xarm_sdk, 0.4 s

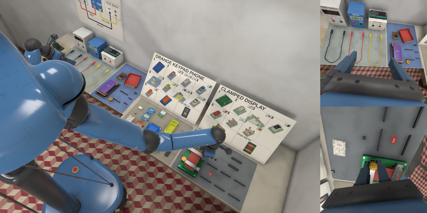R 459 -628 857, 0 0 -100, -94 -35 0, 25. L 452 329 1029, 64 -7 -77, -11 -99 0, 94. Base. Camera -91 -599 1879, 54 27 -80, 54 -84 8
right.set_servo_cartesian([458.8, -628.2, 857.1, 179.9, 0.1, -69.3])
right.set_gripper_position(224)
left.set_servo_cartesian([451.9, 328.6, 1028.7, 179.8, -40.1, -6.2])
left.set_gripper_position(850)
base.move(0.0, 0.0, 0.0)

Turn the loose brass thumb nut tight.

right.set_servo_cartesian([458.9, -628.2, 856.8, 180.3, -0.3, -122.3])
right.set_gripper_position(105)
left.set_servo_cartesian([451.9, 328.8, 1028.6, 179.8, -40.1, -6.2])
base.move(0.0, 0.1, 0.0)
